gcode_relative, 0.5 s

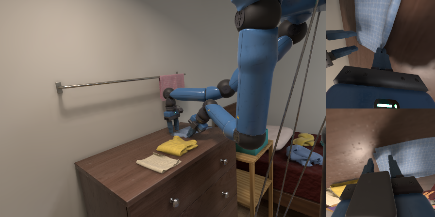R 631 6 224, 0 -5 -100, 0 -100 5, 44. L 515 1 209, 64 0 -77, -77 0 -64, 2. Base. Camera -109 801 558, 71 -69 -18, -71 -70 -10

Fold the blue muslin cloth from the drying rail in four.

T1 G91 G1 X2.5 Y0.9 Z-11.3
T2 G91 G1 X0.0 Y0.0 Z0.0 A0.0 B0.0 C0.0 S0.0
